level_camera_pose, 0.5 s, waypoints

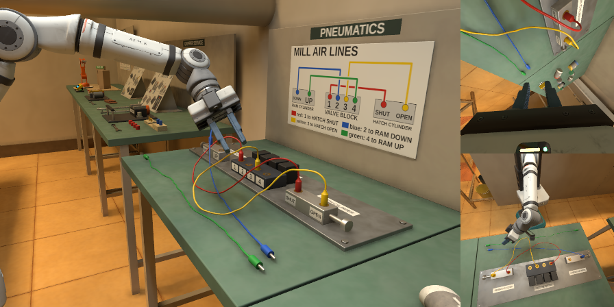R 9 181 719, 45 70 -56, 88 -44 16, 29. Camera 362, 0 27 96, 100 -1 0
R502545430545570444588456516029

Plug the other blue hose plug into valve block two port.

R515582399530569434591499541029
